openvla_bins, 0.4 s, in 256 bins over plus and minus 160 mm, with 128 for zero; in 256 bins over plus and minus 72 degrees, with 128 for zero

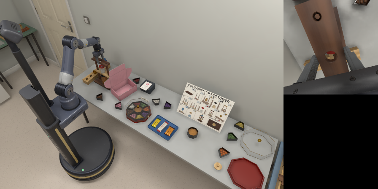R -411 -338 1925, 4 68 73, -60 60 -53, 58. Base. Camera 1476, -4 -68 -73

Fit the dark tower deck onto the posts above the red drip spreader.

128 131 132 128 128 128 113 128 128 128
